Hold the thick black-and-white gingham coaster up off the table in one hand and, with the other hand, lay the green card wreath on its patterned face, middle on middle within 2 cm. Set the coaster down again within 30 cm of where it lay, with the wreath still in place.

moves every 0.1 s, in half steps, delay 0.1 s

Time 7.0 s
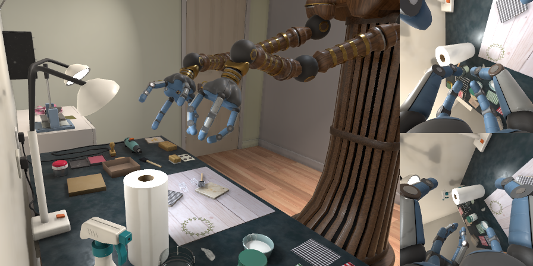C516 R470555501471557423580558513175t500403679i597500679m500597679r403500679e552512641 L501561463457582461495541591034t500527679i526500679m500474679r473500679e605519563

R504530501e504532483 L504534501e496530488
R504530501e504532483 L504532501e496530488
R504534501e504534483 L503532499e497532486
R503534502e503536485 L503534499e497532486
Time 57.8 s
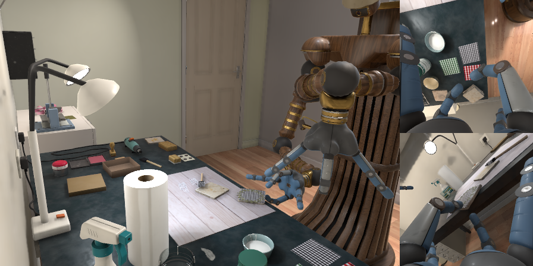C516 R569637523415502448501600501030t500475679i645500658m500524679r355500658e619636663 L580586428500600500539500592030t500524663i643500660m500475663r356500659e601534528

R510496507505500492500i503500497r498500498
R504496505515498503500i503500497
R502496504532496516500
R501498503551494531500i503500497
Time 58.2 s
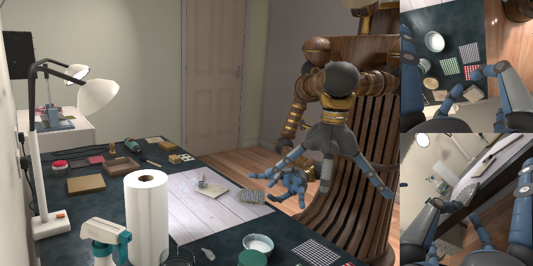C516 R572637523415510448506599509030t500475679i644500659m500524679r356500659e621636663 L580586428500600500539500592030t500524663i643500660m500475663r356500659e601534528

R502498501568492542500
R500498500579490547500
R499496502583490549500e442472486
R501498503582490551500
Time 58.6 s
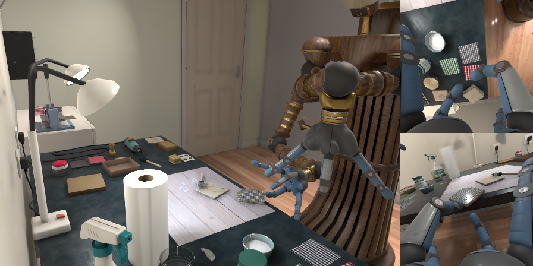C516 R572637523415510448476580555030t500475679i644500660m500524679r356500659e610632662 L579586428500600500539500592030t500524663i643500660m500475663r356500659e601534528

R502498501583490549500
R501498503569492540500e437462476
R502498501543494526500e424448467
R502498501528496516500e409430453
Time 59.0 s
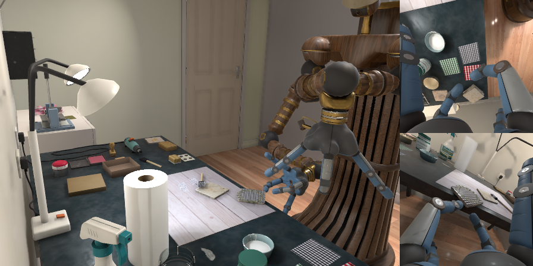C516 R572637523415510448453528583030t500475679i644500660m500524679r356500659e596624658 L580586428500600500539500592030t500524663i643500660m500475663r356500659e601533528

R500498500525498514500e410420441
R492498497518500509500e429426444
R480496490e452442457
R470496483e464452464
